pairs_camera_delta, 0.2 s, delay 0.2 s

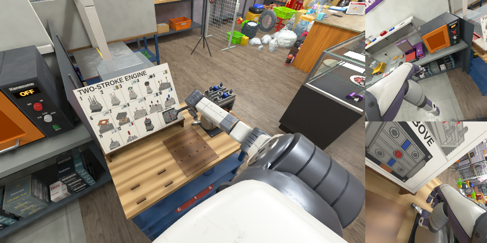R 66 -21 931, 31 66 69, -35 -59 72, 11, tips 18 29 107, 17 66 108, 7 44 74, -10 40 66, -22 39 60. L -575 258 47, 12 58 80, 70 52 -49, 96, tips 15 12 123, 21 -106 124, 4 -106 125, -13 -107 122, -28 -104 102. Base. Head -44 47. Camera 725, 0 -68 -73

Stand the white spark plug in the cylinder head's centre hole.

R: position x=+0 y=+24 z=+25 rotation rx=+0.1 ry=-0.1 rz=+0.0 grip=-1 thumb thumb_x=+0 thumb_y=+0 thumb_z=+0 index index_x=+0 index_y=-1 index_z=+1 middle middle_x=+0 middle_y=+0 middle_z=-1 ring ring_x=+0 ring_y=+0 ring_z=+0 little little_x=+0 little_y=+1 little_z=+0 | L: position x=+0 y=+0 z=+0 | base forward=+0 left=+0 turn_left=+0.0
